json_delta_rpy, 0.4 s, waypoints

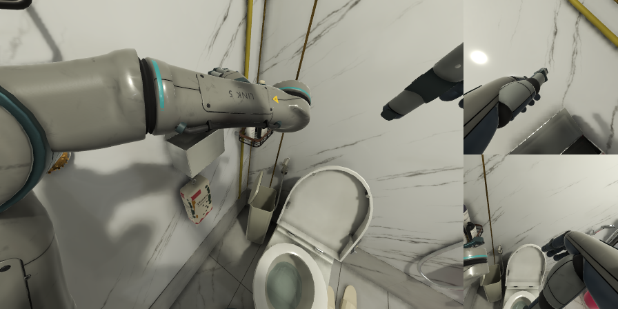R 304 -157 1411, 31 24 -92, 61 -79 0, 93, tips 15 -10 122, 21 103 119, 4 105 123, -13 105 119, -28 101 98. L 575 84 1295, 53 53 -66, -46 -47 -75, 0, tips 64 -95 79, 23 -88 110, 5 -93 116, -14 -87 111, -33 -76 96. Camera 134 10 1458, 76 9 -64, 12 -99 0

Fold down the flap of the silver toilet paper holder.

{"right": {"position": {"x": 0.2, "y": 0.3, "z": 0.0}}, "left": {"position": {"x": 35.3, "y": 61.0, "z": -30.3}, "rotation": {"roll": 0.5, "pitch": 0.1, "yaw": -0.4}, "index": {"index_x": -0.3, "index_y": 0.0, "index_z": 0.1}, "ring": {"ring_x": 0.1, "ring_y": -0.6, "ring_z": 0.2}, "little": {"little_x": 0.1, "little_y": -0.3, "little_z": -0.2}}}
